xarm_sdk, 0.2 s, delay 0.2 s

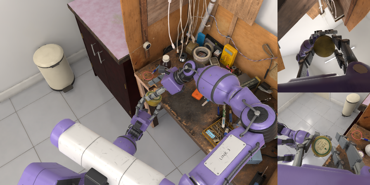R 651 -58 128, -3 67 -74, 94 -24 -25, 71. L 628 -56 73, 30 -34 89, 40 90 20, 65. Camera 14 -158 1107, 53 14 -83, 16 -98 -6
right.set_servo_cartesian([650.7, -58.0, 128.1, -161.2, -38.8, 63.8])
right.set_gripper_position(470)
left.set_servo_cartesian([628.3, -55.8, 73.1, 12.9, 24.0, -18.6])
left.set_gripper_position(435)

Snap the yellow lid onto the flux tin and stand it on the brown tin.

right.set_servo_cartesian([645.0, -64.4, 124.5, -161.6, -46.1, 60.4])
right.set_gripper_position(300)
left.set_servo_cartesian([628.8, -55.7, 73.8, 12.8, 23.9, -18.5])
left.set_gripper_position(300)
